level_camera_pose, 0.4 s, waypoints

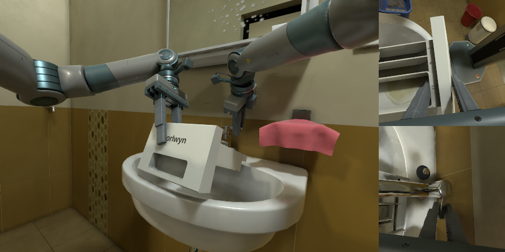R 181 63 642, 16 77 62, 60 -57 56, 17. L -45 79 427, 12 85 -51, -61 -34 -71, 45. Camera 299, 0 9 100, 100 -4 0
R545516411516577562560443556017 L489520357512585449439466429045

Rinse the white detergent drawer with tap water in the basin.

R542516408535577554574442535000 L489520357513585449439466429036
